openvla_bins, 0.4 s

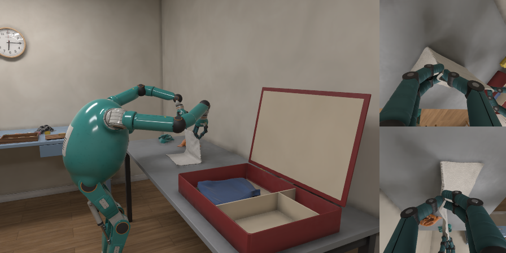R 66 68 1899, -12 86 50, -91 11 -40, 0, tips 0 -6 143, 12 6 145, -12 6 144. L -35 15 2120, 24 97 -6, 75 -23 -62, 0, tips 0 5 142, 12 -6 144, -12 -7 145. Base. Camera 608, 0 -98 -18

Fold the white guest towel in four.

149 158 144 131 133 115 0 128 128 128 128 128 128 128 128 128 149 158 144 131 124 121 0 128 128 128 128 128 128 128 128 128 128 128 128
